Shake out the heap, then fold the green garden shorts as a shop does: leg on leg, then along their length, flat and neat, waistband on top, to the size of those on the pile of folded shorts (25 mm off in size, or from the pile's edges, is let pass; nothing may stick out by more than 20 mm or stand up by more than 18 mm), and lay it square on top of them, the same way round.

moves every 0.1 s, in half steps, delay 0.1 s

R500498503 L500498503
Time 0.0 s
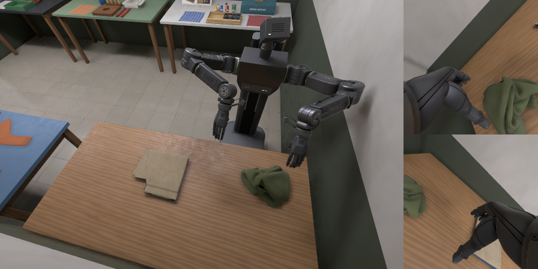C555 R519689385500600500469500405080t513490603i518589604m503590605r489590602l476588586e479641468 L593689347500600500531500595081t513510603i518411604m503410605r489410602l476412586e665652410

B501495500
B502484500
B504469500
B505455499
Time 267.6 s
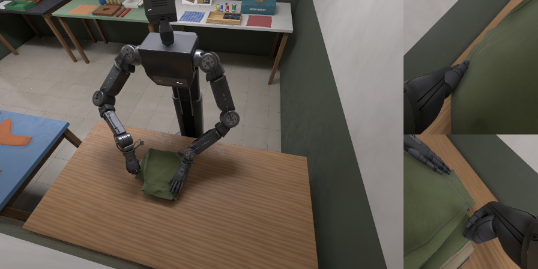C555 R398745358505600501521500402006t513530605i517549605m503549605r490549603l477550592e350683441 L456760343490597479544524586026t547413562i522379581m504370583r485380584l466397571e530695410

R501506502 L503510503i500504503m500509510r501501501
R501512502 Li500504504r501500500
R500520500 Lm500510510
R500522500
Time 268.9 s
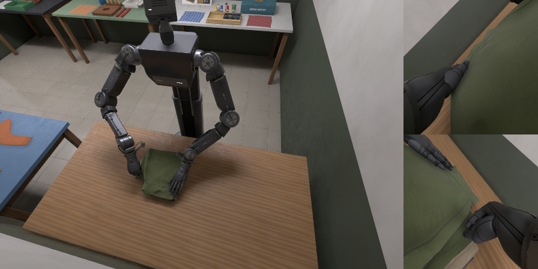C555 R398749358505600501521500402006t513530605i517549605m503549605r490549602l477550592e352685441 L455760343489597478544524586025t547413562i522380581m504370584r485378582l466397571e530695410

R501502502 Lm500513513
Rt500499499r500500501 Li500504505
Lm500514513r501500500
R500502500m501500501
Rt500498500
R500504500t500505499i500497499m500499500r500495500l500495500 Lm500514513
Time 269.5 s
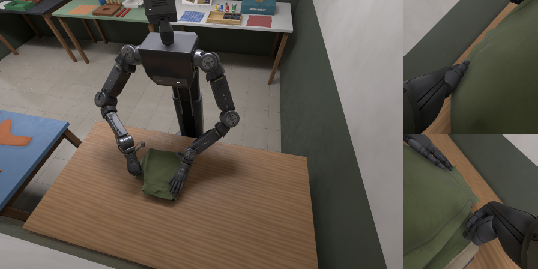C555 R398750358505600501521499402006t513529604i517549605m504548605r490549602l477550592e352685441 L456760343489597478544525586025t547413562i522380582m504370585r485378582l466397571e530695410

Rt501512497i500494498m500498499 Li500503504
Rt502517494i500492497m500496498
Rt501512496 Lm500515513
Rt501505498i500496499m500499500r500498500l500499500 Li500503503
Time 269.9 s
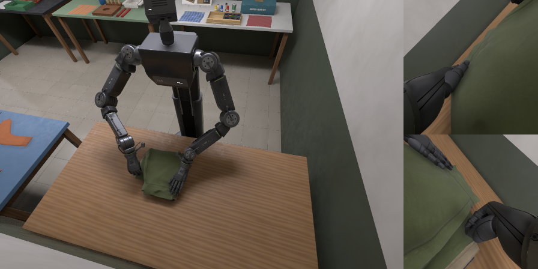C555 R398750357505600501521499402000t513539601i518545604m504545604r490544602l477546592e352685441 L456760343489597478544525586025t547413562i522380582m504370585r485378582l466397571e530695410

Rt501501500i500497500l500499500
Rt501499501i500498500m500500501l500498500 Lm500515514
Rt500498501i499499500r500499500
R500500503t500498501r500498500
R498502504t500498501l500499500 Li500503503
R495502504t500498501i501500500
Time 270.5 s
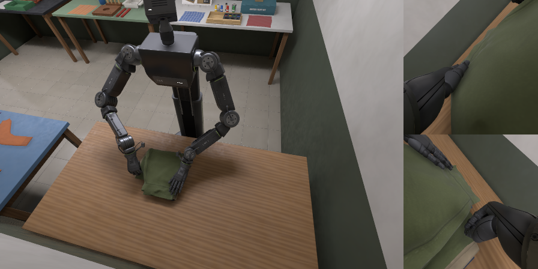C555 R398750358505600501521499402000t512535603i517545605m504545605r490542603l477543592e352685441 L456760343489597478544525586025t547413562i523380582m504371585r485378582l466397571e530695410

R494504505 Lm500516514
R491504505
R490502506t500498500 Li500503503
R488502508i499500500
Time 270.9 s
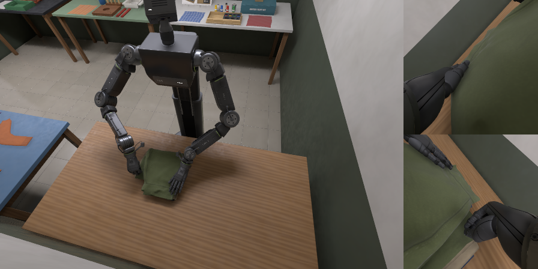C555 R398750358505600500521499402000t513535604i518545605m504545605r490541603l477543592e351685441 L456760343489597478544525586025t547413562i523380582m504371585r485378582l466397571e530695410

R487504509 Lm499516514
R487504509t500498501 L502510506i499502502
R485504508
R485502508
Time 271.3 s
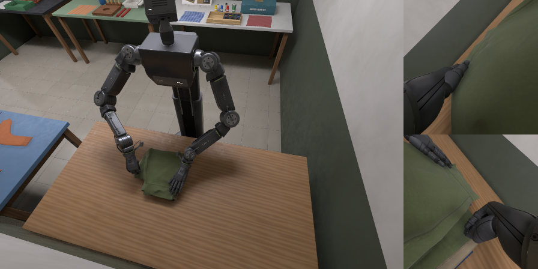C555 R396750359505600501521499402000t513534604i517546605m504545605r490541603l477543592e350684443 L456760343489597478544525586025t547413562i522380581m504371585r485378582l466397571e530695410

R485504508 L503510503
R488504508
R490502506 Lm500517515r502501500
R491502505
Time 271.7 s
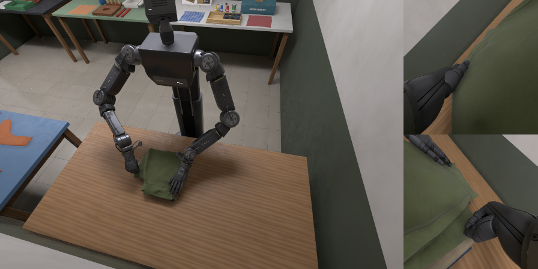C555 R394750360506600500521499402000t513534604i517546605m504545605r490541603l477543592e349684444 L456760343489597478544525586025t547413562i522380581m504371585r485378582l466397571e530695410

hold
Lr501500501
Li500502503r500501502
Lr500500501
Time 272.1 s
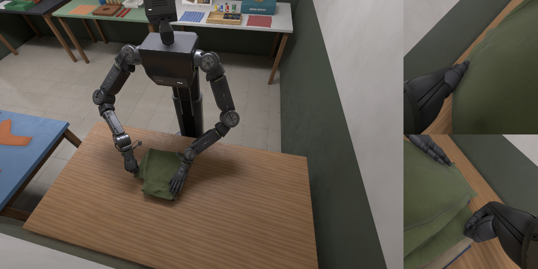C555 R393750361506600501521499402000t513534604i517546605m504545605r490541603l477543592e348684444 L456760343489597478544525586025t547413562i522380581m504371585r486379582l466397571e530695410

Li500502502
R500500500500500500500
R500496500
R498492501501500502500
R498482501 Li500501502
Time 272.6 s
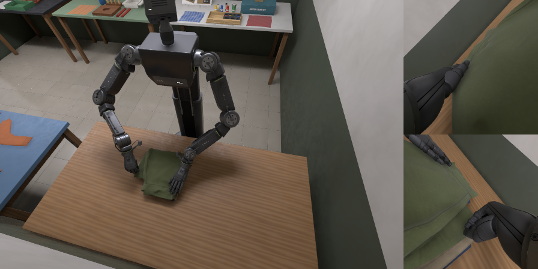C555 R393750361506600501521499402000t513533604i517546605m504545605r490541603l477543592e348684444 L455760343489597478544525586024t547413562i522380582m504371585r485378582l466397571e530695410

R502472499501502502500l500499500
R510468494
R516472488t500498500i500502500m500502500r500503500l500502500 Li500501501m500517515
R524482485t500497500i500503500m500503500r500507500l500507500 Li501500500r500501500
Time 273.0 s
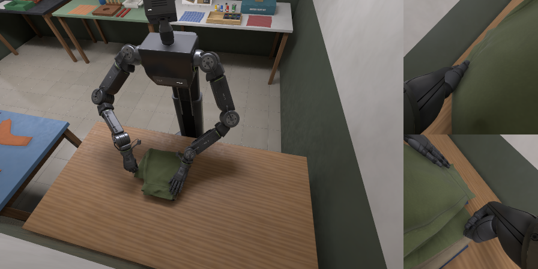C555 R393746360505600501520500402000t513533604i517546605m504545605r490541603l476542592e347683444 L455760343489597478544525586025t547413562i522380582m503371585r485378582l466397571e530695410

R524492482r500507500
Rr500505500 Li500501501
Rl500503500 Li500502501
R503500500
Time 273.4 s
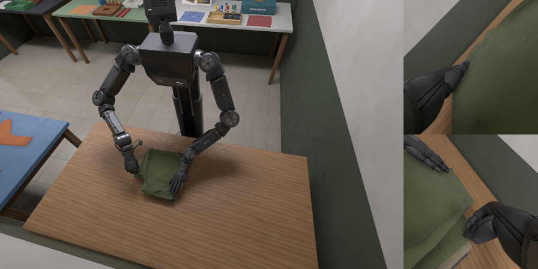C555 R397744358505600501520500402006t513530604i517548605m504548605r490548602l476549592e350683441 L455760343489597478544525586025t547413562i523379581m503371585r485379581l466397571e530695410

hold
Lr501500501
R501502502t500494500i500506500m500506500r500506500l500506500
R507506505
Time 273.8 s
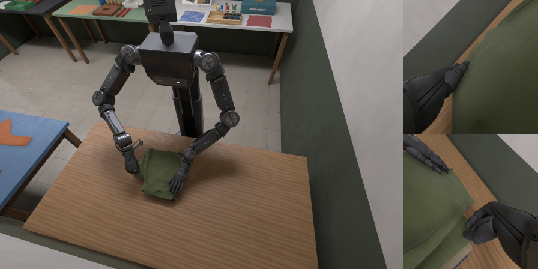C555 R397744358505600501520500402008t513529604i517550605m504550605r490550602l476552592e350683441 L455760343489597478544525586025t547413562i523380581m503371586r485378582l466397571e530695410

R511514506 Li500501502
R511522506500498500500
R508528506
R504526505
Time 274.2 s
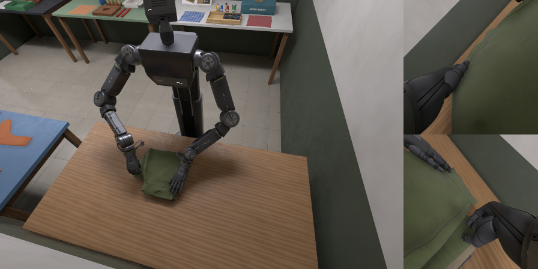C555 R398747359505600501521500402017t513524604i517554605m504554605r490555602l476556592e351685441 L455760343489597478544525586025t547413562i523380581m504371585r485378582l466397571e530695410

R504520505
hold
hold
hold
